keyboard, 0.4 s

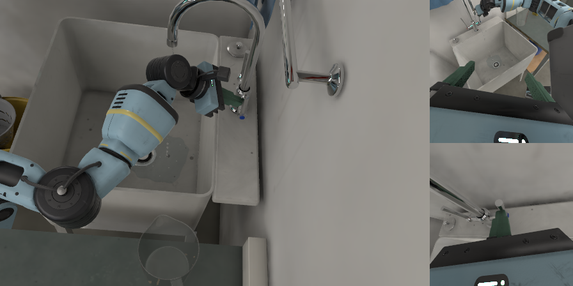R 143 728 591, 78 60 20, 15 13 -98, 0. L -494 533 777, 70 59 -40, -65 30 -70, 110. Camera 1702, 11 84 54, 99 -12 0

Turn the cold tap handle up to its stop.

R> d10 r2 s1 j1
